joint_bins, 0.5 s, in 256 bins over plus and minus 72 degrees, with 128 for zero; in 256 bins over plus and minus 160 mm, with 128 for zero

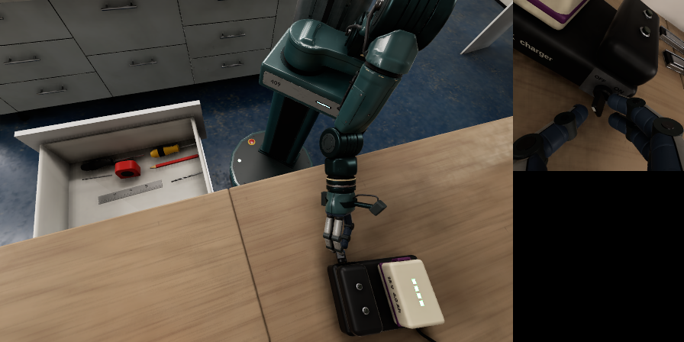R joints -97 89 41 116 142 38 -109, 498 290 244, 70 48 -53, 72 -50 49, 17, tips 0 -16 122, 10 14 123, -10 15 123. Torso joints 740. Camera 665 115 758, -41 -13 -90, -46 88 9

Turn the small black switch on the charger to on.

129 126 132 124 130 128 127 44 128 128 128 128 128 128 128 128 128 128
